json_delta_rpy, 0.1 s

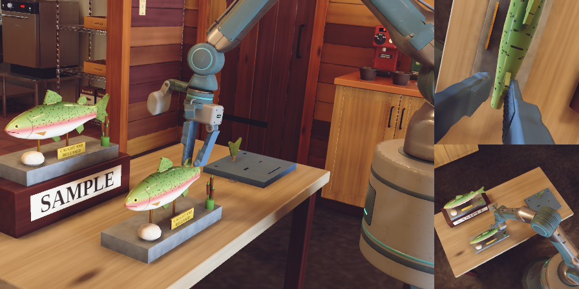R 600 123 152, 7 11 -99, 97 -25 4, 20. Base. Camera 218 1286 547, 25 -93 -27, -96 -28 8

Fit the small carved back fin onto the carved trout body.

{"arm": {"position": {"x": 0.3, "y": 0.4, "z": 2.0}}}
